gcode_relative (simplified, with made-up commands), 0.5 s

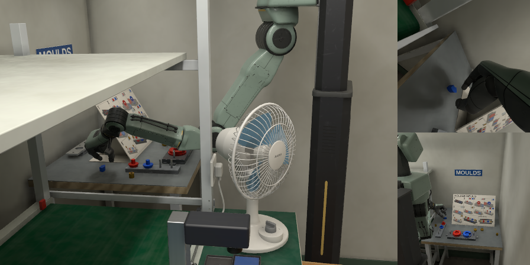R 706 165 853, 6 -58 -81, 100 2 6, 16, tips 19 32 149, 20 81 150, 8 52 89, -13 48 80. Base. Camera -149 1437 1371, 33 -90 -27, -94 -33 -3

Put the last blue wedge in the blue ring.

G91 G1 X9.3 Y8.6 Z-7.9 A-0.8 B-0.4 C1.8 S16.1
